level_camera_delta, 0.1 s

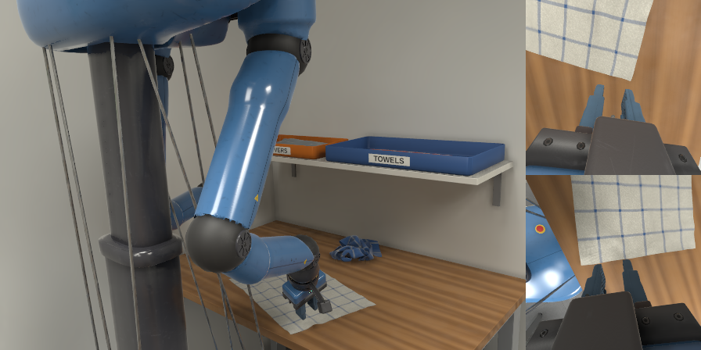R 77 556 1043, 7 85 52, 80 -35 48, 28. L -134 558 1400, 26 96 -1, -84 22 -50, 28. Camera 623, -1 20 98, 100 5 0

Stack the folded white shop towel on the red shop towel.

R512497516494485496505 L512497483499484502505
